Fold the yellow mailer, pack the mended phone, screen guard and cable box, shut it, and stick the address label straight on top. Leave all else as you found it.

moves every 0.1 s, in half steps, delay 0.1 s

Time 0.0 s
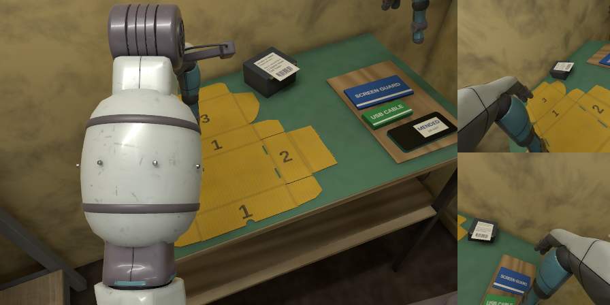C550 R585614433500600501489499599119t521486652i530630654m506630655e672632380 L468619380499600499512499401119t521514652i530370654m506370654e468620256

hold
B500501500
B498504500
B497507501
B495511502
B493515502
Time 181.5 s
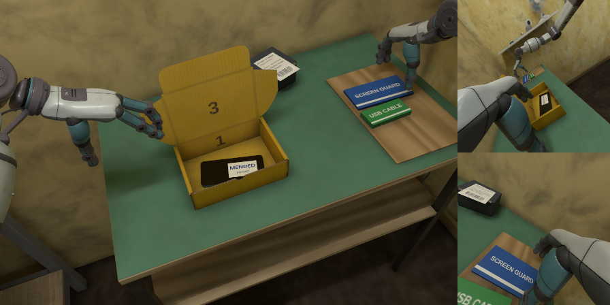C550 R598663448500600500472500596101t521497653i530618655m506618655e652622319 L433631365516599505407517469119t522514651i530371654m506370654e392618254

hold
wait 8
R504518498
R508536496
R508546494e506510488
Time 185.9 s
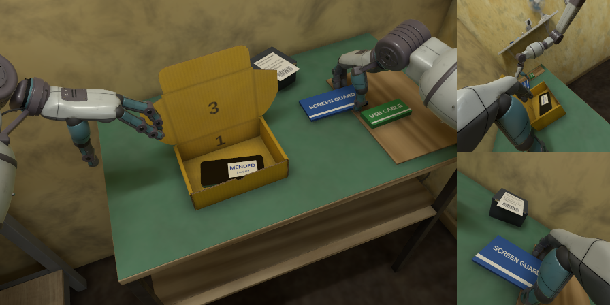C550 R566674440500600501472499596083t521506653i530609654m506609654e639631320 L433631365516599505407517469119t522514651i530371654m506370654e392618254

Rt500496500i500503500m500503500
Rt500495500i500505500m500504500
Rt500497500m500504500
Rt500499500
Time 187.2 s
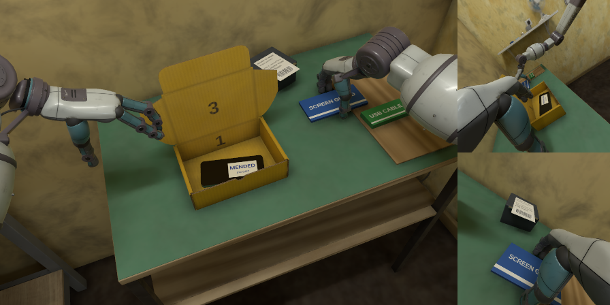C550 R556676437500600501472499596093t521501653i530614654m506614654e633634321 L433631365516599505407517469119t522514651i530371654m506370654e392618254

hold
Rt500503500i500497500m500498500
Rt500506500i500494500m500494500
Rt500510500i500491500m500491500
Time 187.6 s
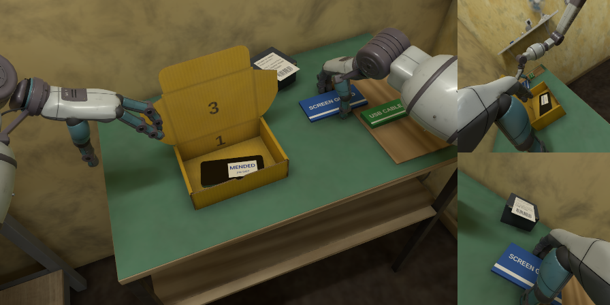C550 R556676437500600501472499596089t521503653i530612654m506613654e633634321 L433631365516599505407517469119t522514651i530371654m506370654e392618254

Rt500512500i500494500m500489500
Rt500501500i500499500m500495500
Rt500503500i500498500m500500501
Rt500506500i500495500m500499500
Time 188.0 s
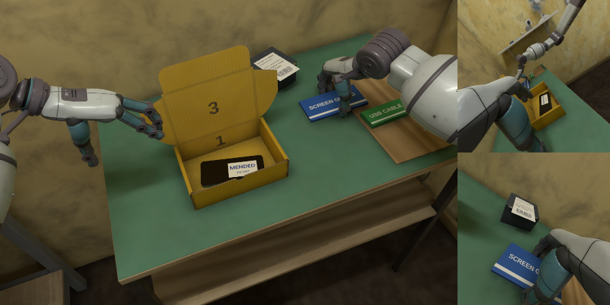C550 R556676437500600501472499596082t521505653i530608654m506607654e633634321 L433631365516599505407517469119t522514651i530371654m506370654e392618254

Rt500511500i500493500m500498500
hold
Rt501512500i500492500m500496500
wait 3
R500486500
R500466500
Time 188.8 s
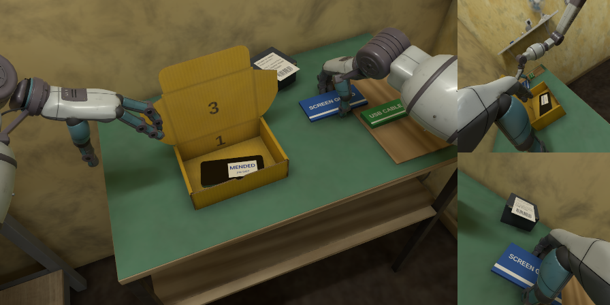C550 R556676437500600501472499596080t521507653i530607654m506608654e633634321 L433631365516599505407517469119t522514651i530371654m506370654e392618254

R500438502
R500420498
R491406482
R479408461498502500500e512476514
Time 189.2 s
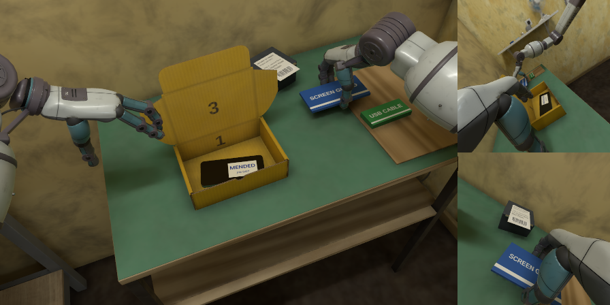C550 R555662437499600502472498596080t521507653i530607654m506607654e635629323 L433631365516599505407517469119t522514651i530371654m506370654e392618254

R462432435498504500500e510490504
R449462414498506498500
R439484402498506498500
R439490398498506500500
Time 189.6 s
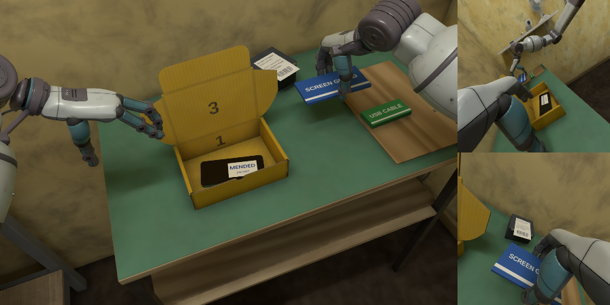C550 R547650422500600501475499597080t521507653i530607654m506607654e636630322 L433631365516599505407517469119t522514651i530371654m506370654e392618254

R437492398498508500500
R433494402498508500500
R421496413498506500500
R410500425496506498500e440518510
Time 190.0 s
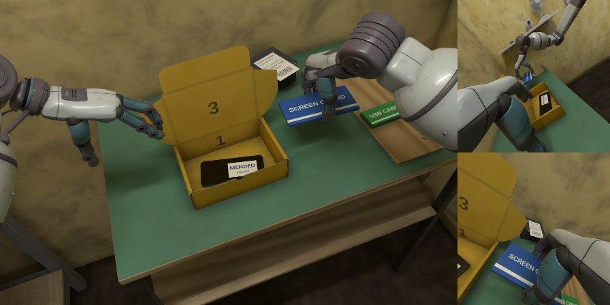C550 R534647402499600502481498598080t521507653i530607654m506607654e631636320 L433631365516599505407517469119t522514651i530371654m506370654e392618254

R398502443496506498500e421512517
R389502458e407510519
R385502466500504500500e401510519
R387502470500504500500e399506517
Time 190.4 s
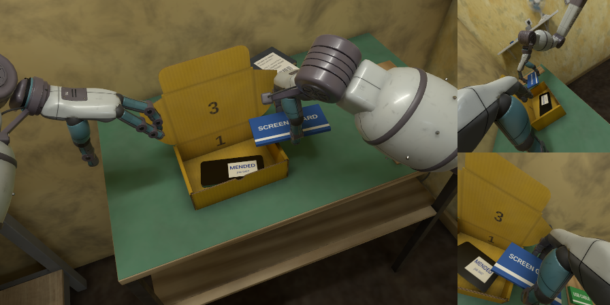C550 R513648391500600500484500599080t521507653i530607654m506607654e612638324 L433631365516599505407517469119t522514651i530371654m506370654e392618254

R393502470500504500500e404502511
R401504473500504500500e410500507
R415510477500504500500e430492510
R431520482e455480517
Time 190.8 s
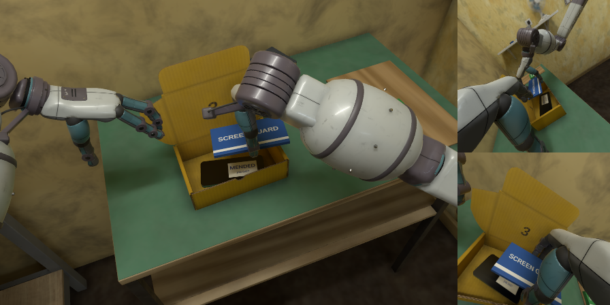C550 R491649385500600500488500599080t521507653i530607654m506607654e594638326 L433631365516599505407517469119t522514651i530371654m506370654e392618254

R458526489e482484511
R482532495e496500500
R496526498
hold
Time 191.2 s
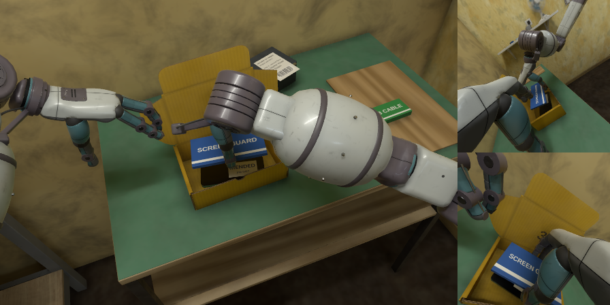C550 R483654383500600500488500599080t521507653i530607654m506607654e591637327 L433631365516599505407517469119t522514651i530371654m506370654e392618254

hold
R502502500500502500500
hold
R500500500
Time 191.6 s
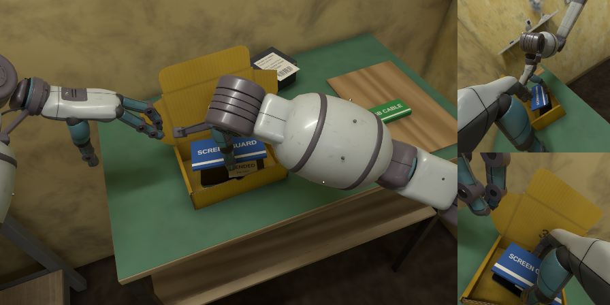C550 R483655383500600500489500599080t521507653i530607654m506607654e591637327 L433631365516599505407517469119t522514651i530371654m506370654e392618254

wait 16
Rt500511500
hold
hold
hold
hold
hold
hold
hold
hold
hold
R502504500
R504520502
R508540502
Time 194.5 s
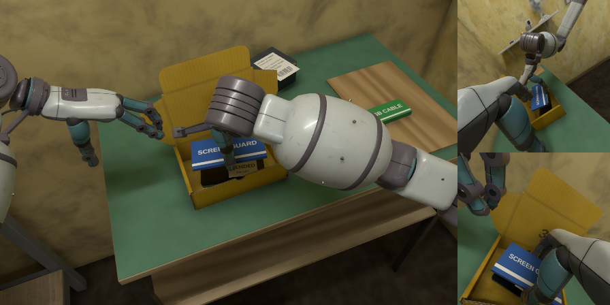C550 R483655383500600500489500599080t521507653i530607654m506607654e592638326 L433631365516599505407517469119t522514651i530371654m506370654e392618254

R506554502
R502558502
R500554500e508516486
R500544500e508510490
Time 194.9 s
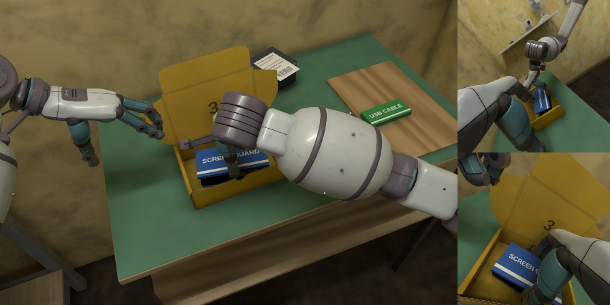C550 R484667383500600500489500599080t521507653i530607654m506607654e594642323 L433631365516599505407517469119t522514651i530371654m506370654e392618254

R500534500
R500526498t500509500i500494500
R500514498t500503500i500498500m500499500
R500504500t500499500i500501500m500501500
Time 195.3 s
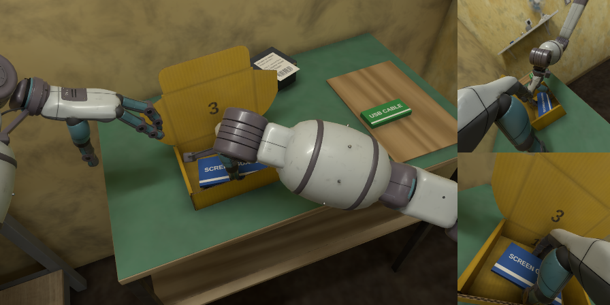C550 R484673383500600500489500599080t521507653i530607654m506607654e594643321 L433631365516599505407517469119t522514651i530371654m506370654e392618254

hold
Rt500499500i500501500m500501500
Rt500499500i500501500m500501500
Rt500497500i500503500m500503500
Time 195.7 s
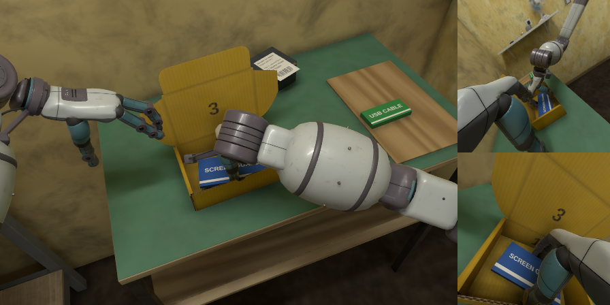C550 R484674383500600500489500599084t521505653i530609654m506609654e595643321 L433631365516599505407517469119t522514651i530371654m506370654e392618254

Rt500497500i500503500m500503500
Rt500497500
hold
Rt500498500
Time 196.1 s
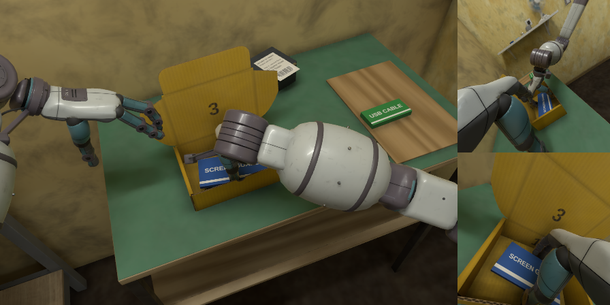C550 R484674383500600500489500599089t521502653i530612654m506612654e595643321 L433631365516599505407517469119t522514651i530371654m506370654e392618254

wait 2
R500472500
R500442500t500503500i500497500m500498500
R500410500t500507500i500494500m500495500e491468528
R508400500e495462532
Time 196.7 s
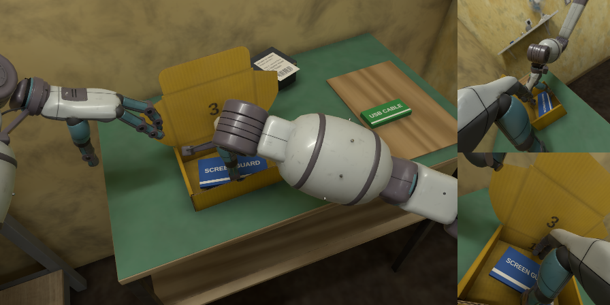C550 R484663383500600500489500599085t521504653i530609654m506610654e594640324 L433631365516599505407517469119t522514651i530371654m506370654e392618254

R538402511500498500500t500502500i500498500m500499500e523462529
R573422520500494500500t500505501i500496501m500499500e557470520
R607454528498492500500t500502500i500499500m500499500e592482507
R623480530498490500500t500503500i500498500e610490494
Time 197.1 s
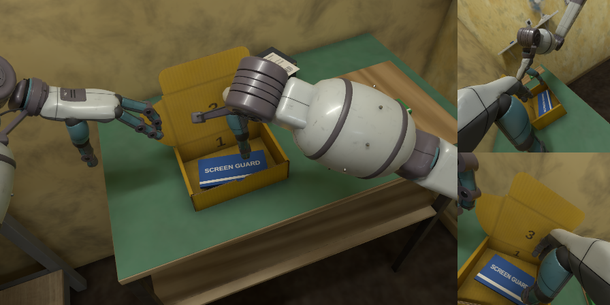C550 R497647386500600501485499599076t521510653i530604655m506607654e604634328 L432631365516598505407517469119t522514651i530371654m506370654e392618254

R629492534498490500500t500506500i500497500m500498500e619490486
R627494534500490500500t500499500i500501500m500499500e617486480
R625498536500492500500t500499500e613484476
R625500538500492500500
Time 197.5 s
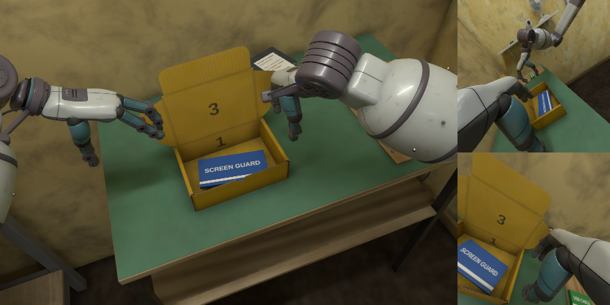C550 R524645394500600501478499598074t521511653i530604655m506606655e629631324 L433631365516599506407517469119t522514651i530371654m506370654e392618254

R623508544498492500500
R622512550498492500500
R620518554500492500500
R618520554500492500500e581474467
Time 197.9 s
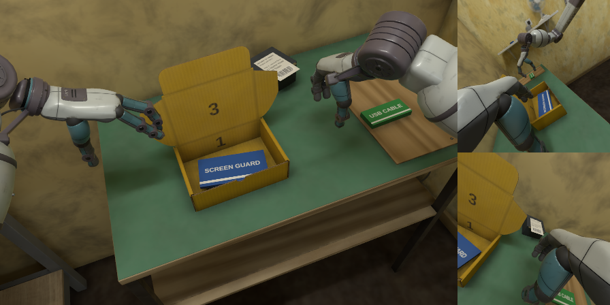C550 R549647404500600500472500596075t521511653i530605655m506606655e648628317 L433631365516599506407517469119t522514651i530371654m506370654e392618254

R616518554500494500500e575470469
R616516554500494502500
R610520550500494502500
R602522547500494500500
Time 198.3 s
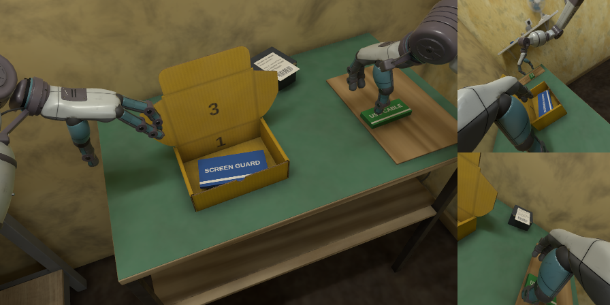C550 R573651415500600499467500595075t521511653i530605655m506606655e662622311 L433631365516599506407517469119t522514651i530371654m506370654e392618254

R583530539502494500500
R561542528
R534552513
R512548504
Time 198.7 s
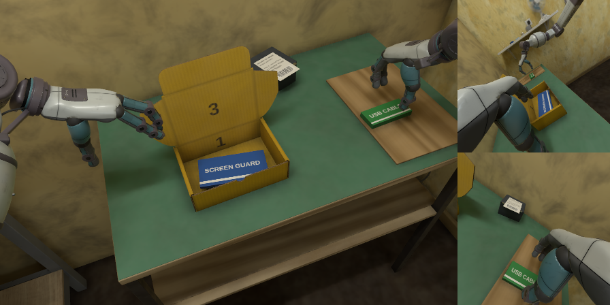C550 R587659421500600500465500594075t521511653i530605655m506606655e667622307 L433631365516599505407517469119t522514651i530371654m506370654e392618254

R500532500
hold
hold
hold
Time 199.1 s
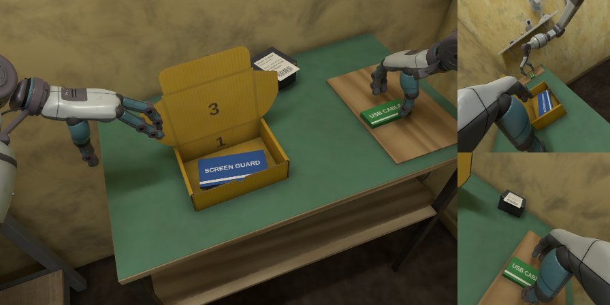C550 R587663421500600500465500594075t521511653i530605655m506606655e666623306 L433631365516599505407517469119t522514651i530371654m506370654e392618254

hold
R498516502
R498532502
R498540502
R498534502502502500500e498508494
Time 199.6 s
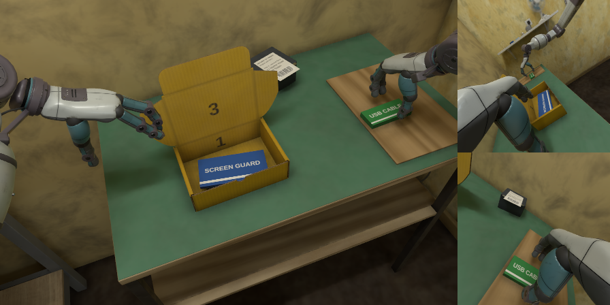C550 R587668421500600500465500594075t521511653i530605655m506606655e665625306 L433631365516599505407517469119t522514651i530371654m506370654e392618254

R498528500
R500520500
R502512500
R500504500
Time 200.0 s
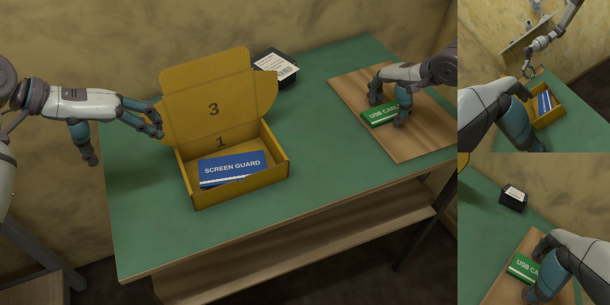C550 R587673421500600501466499594075t521511653i530605655m506606655e665626305 L433631365516599505407517469119t522514651i530371654m506370654e392618254

hold
Rt500502500i500498500m500498500
Rt500505500i500494500m500495500
Rt500509500i500491500m500491500
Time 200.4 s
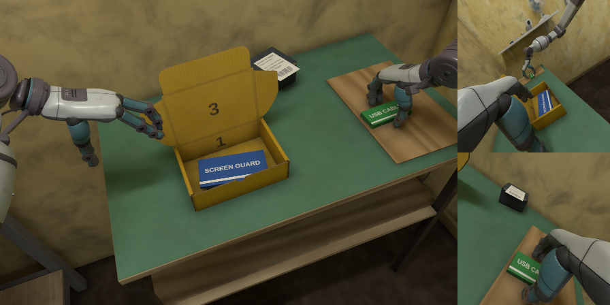C550 R587673421500600501466499594071t521512653i530603655m506604655e665626305 L433631365516599505407517469119t522514651i530371654m506370654e392618254

Rt500511500i500490500m500490500
Rt500511500i500489500m500489500
Rt500510500i500490500m500489500
Rt500498500i499500500m500499500
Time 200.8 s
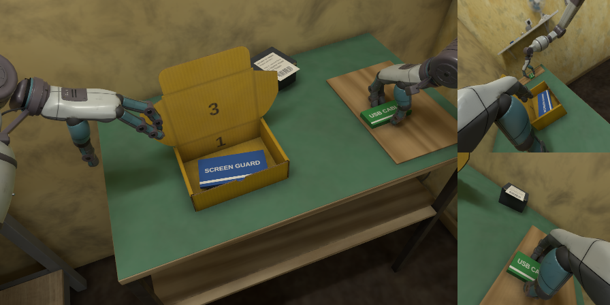C550 R587673421500600501465499594051t521521654i530592655m506593655e665626305 L433631365516599505407517469119t522514651i530371654m506370654e392618254

Rt500502499i500499499
Rt501506499i500498499m500501499
Rt501510499i500495499m500498499
Rt500508499
Rt500509499i500493499m500496499
hold
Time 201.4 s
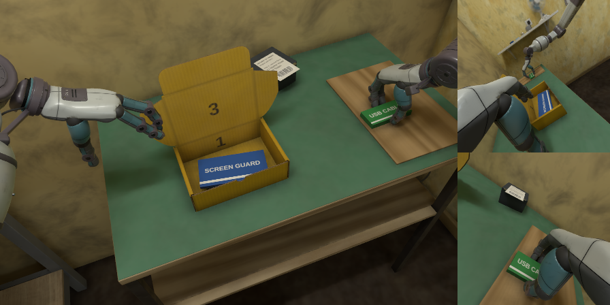C550 R587673421500600501465499594051t521522653i530593654m506594654e665626305 L433631365516599505407517469119t522514651i530371654m506370654e392618254

Rm500496499
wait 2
R500484500
R500464500
R500438500
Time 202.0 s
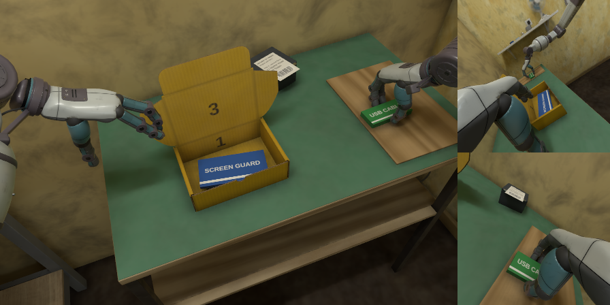C550 R587670421500600501465499594050t521522653i530592654m506593654e665625305 L433631365516599505407517469119t522514651i530371654m506370654e392618254

R494422496
R472414487
R447420476498504500500
R419446463498506500500
